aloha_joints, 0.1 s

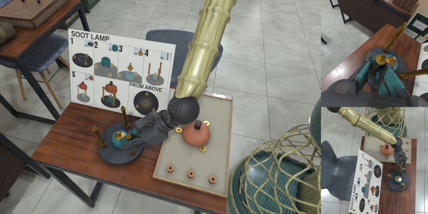R joints 112 -9 55 97 47 44 104, 710 369 83, 61 40 -68, 56 -83 0, 11. Torso joints 563. Camera 472 605 671, 28 -56 -78, -90 -44 -1
[1.947, -0.160, 0.962, 1.698, 0.821, 0.762, 1.821, 0.10, 0.563]

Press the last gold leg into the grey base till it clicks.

[1.963, -0.164, 0.956, 1.701, 0.842, 0.751, 1.819, 0.00, 0.562]
